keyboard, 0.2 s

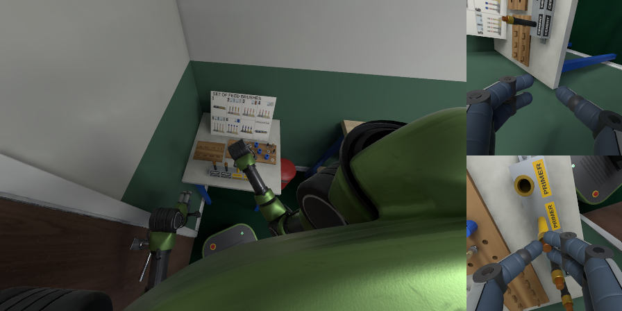R 32 775 398, -7 100 -5, -33 -7 -94, 2, tips 0 -10 146, 12 8 146, -12 10 148. L -207 731 192, 5 66 75, -4 75 -66, 26, tips 0 22 145, 12 -21 147, -12 -21 147. Base. Head -22 60. Camera 924, 0 86 50, 100 0 0

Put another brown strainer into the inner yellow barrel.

R> r1 z3 thumb 0 -2 0 index 0 3 0 middle 0 4 1
